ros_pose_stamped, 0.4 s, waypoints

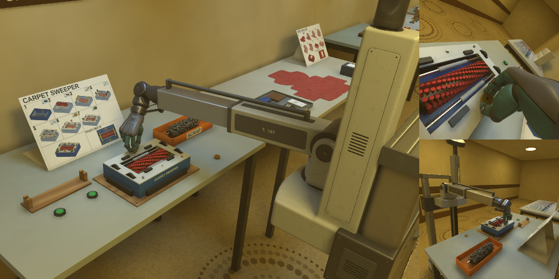R 781 143 85, 0 0 -100, -31 95 0, 21, tips 15 29 122, 23 64 123, 6 65 123, -8 29 64, -17 31 57. Base. Camera -285 1101 912, 52 -71 -48, -78 -62 8
pose: {position: {x: 0.7813, y: 0.1425, z: 0.0848}, orientation: {x: 0.157, y: -0.988, z: 0.000, w: 0.002}}
gripper: {position: 0.0209}
thumb: {thumb_x: 0.0155, thumb_y: 0.0287, thumb_z: 0.1219}
index: {index_x: 0.0235, index_y: 0.0643, index_z: 0.1229}
middle: {middle_x: 0.0060, middle_y: 0.0649, middle_z: 0.1226}
ring: {ring_x: -0.0078, ring_y: 0.0289, ring_z: 0.0643}
little: {little_x: -0.0172, little_y: 0.0314, little_z: 0.0565}
base: {forward: 0.0000, left: 0.0000, turn_left: 0.000}

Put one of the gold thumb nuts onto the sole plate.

pose: {position: {x: 0.7811, y: 0.1425, z: 0.0844}, orientation: {x: -0.099, y: -0.995, z: 0.001, w: 0.000}}
gripper: {position: 0.0050}
thumb: {thumb_x: 0.0164, thumb_y: 0.0481, thumb_z: 0.1154}
index: {index_x: 0.0225, index_y: 0.0558, index_z: 0.1209}
middle: {middle_x: 0.0060, middle_y: 0.0562, middle_z: 0.1195}
ring: {ring_x: -0.0081, ring_y: 0.0290, ring_z: 0.0635}
little: {little_x: -0.0167, little_y: 0.0315, little_z: 0.0571}
base: {forward: 0.0000, left: -0.0002, turn_left: 0.000}
